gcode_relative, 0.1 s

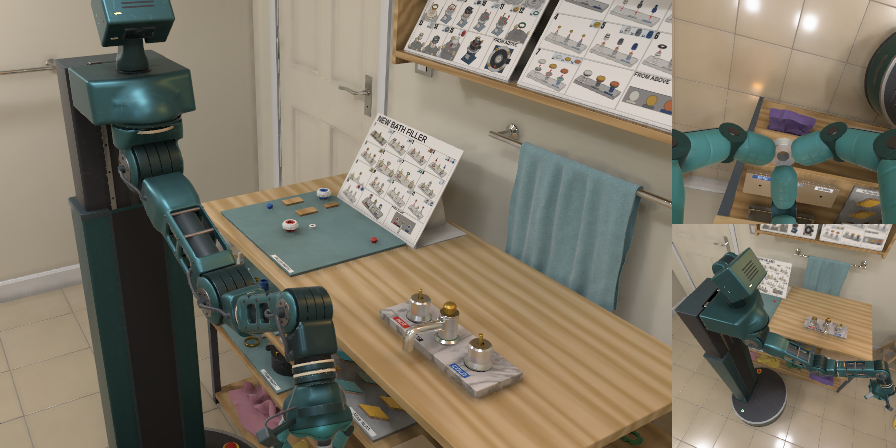R 704 -3 136, 0 0 -100, -95 31 0, 14, tips 0 -16 136, 13 7 136, -13 8 136. Base. Camera 1366 -413 899, -76 50 -42, 54 84 1

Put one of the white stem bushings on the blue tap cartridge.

G91 G1 X-0.3 Y0.8 Z-0.2 A0.0 B0.0 C0.0 S0.0
M100 (base) 0.1 0.0 2.2
